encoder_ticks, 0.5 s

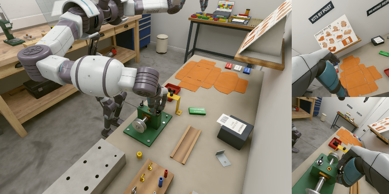R joints 96 70 -73 83 119 -76 -72, 690 -478 134, 1 0 -100, 19 98 0, 21, tips 21 36 153, 34 77 155, 9 78 154. L joints 110 43 -48 115 68 -111 57, 659 164 462, 0 0 -100, -100 0 0, 119, tips 22 14 152, 30 -130 154, 6 -130 154. Torso joints 480. Base. Camera 876 -1007 656, -32 71 -63, 91 42 0
3142,2848,1212,2991,3402,1179,1229,21,21,36,153,34,77,155,9,78,154,3299,2533,1503,3352,2821,779,2698,119,22,14,152,30,-130,154,6,-130,154,480,0,0,2048

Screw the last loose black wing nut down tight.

3142,2847,1212,2990,3402,1179,1228,0,21,45,153,34,66,155,9,75,154,3299,2533,1502,3351,2821,779,2697,119,22,14,152,30,-130,154,6,-130,154,480,0,0,2048
